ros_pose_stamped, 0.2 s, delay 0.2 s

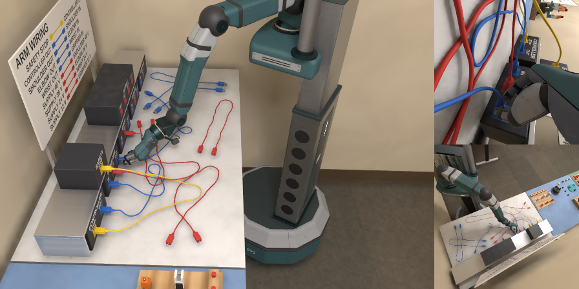R 389 620 836, 77 32 -55, -35 94 7, 2, tips 17 35 124, 17 60 125, 7 45 62. Base. Camera -398 1348 1814, 37 -65 -66, -86 -50 1
pose: {position: {x: 0.3894, y: 0.6198, z: 0.8362}, orientation: {x: -0.140, y: 0.870, z: 0.112, w: 0.458}}
gripper: {position: 0.0022}
thumb: {thumb_x: 0.0167, thumb_y: 0.0351, thumb_z: 0.1237}
index: {index_x: 0.0168, index_y: 0.0596, index_z: 0.1253}
middle: {middle_x: 0.0067, middle_y: 0.0449, middle_z: 0.0624}
base: {forward: 0.0000, left: 0.0000, turn_left: 0.000}

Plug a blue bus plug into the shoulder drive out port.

pose: {position: {x: 0.3998, y: 0.6234, z: 0.8395}, orientation: {x: -0.136, y: 0.869, z: 0.111, w: 0.462}}
gripper: {position: 0.0000}
thumb: {thumb_x: 0.0188, thumb_y: 0.0650, thumb_z: 0.1097}
index: {index_x: 0.0216, index_y: 0.0285, index_z: 0.1092}
middle: {middle_x: 0.0067, middle_y: 0.0450, middle_z: 0.0623}
base: {forward: -0.0001, left: 0.0000, turn_left: 0.001}
